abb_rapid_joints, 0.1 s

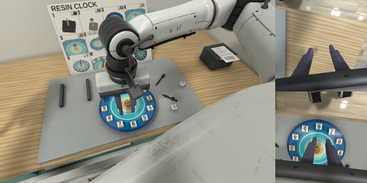R joints 94 40 -93 125 -88 88 -77, 347 -129 78, 1 1 -100, 31 95 1, 28. L joints 111 52 -110 89 -77 86 -142, 505 316 127, 1 0 -100, -5 100 0, 50. Torso joints 358. Base. Head -32 52. Camera 134 -40 469, 52 -32 -79, -53 -85 0
T_ROB_R: MoveAbsJ [93.5,40.4,-92.7,125.3,-88.4,87.8,-77.3], vmax, fine, tool0;
T_ROB_R: g_MoveTo 27.9;
T_ROB_L: MoveAbsJ [110.5,51.5,-109.8,89.0,-77.5,86.5,-141.9], vmax, fine, tool0;
T_ROB_L: g_MoveTo 50.2;
Set_torso [357.5];
Set_base [0.0,0.0,0.0];
Set_head [-31.9,52.0];

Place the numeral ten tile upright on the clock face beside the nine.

T_ROB_R: MoveAbsJ [93.3,51.3,-93.5,131.5,-89.1,88.1,-80.3], vmax, fine, tool0;
T_ROB_R: g_MoveTo 30.5;
T_ROB_L: MoveAbsJ [110.3,51.5,-109.9,89.1,-77.6,86.3,-141.8], vmax, fine, tool0;
Set_torso [359.8];
Set_base [0.0,0.1,0.0];
